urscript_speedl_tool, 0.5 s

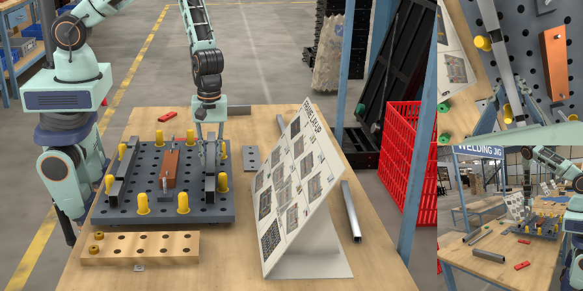R -34 619 1253, 0 100 0, -100 0 0, 26. Base. Camera 1523, -1 42 91, 100 2 0

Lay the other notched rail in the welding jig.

speedl(in_tool([0.000, -0.010, 0.005, 0.00, 0.00, 0.00]), a=5)
rq_move(230)
set_base([0.000, 0.000, 0.000])
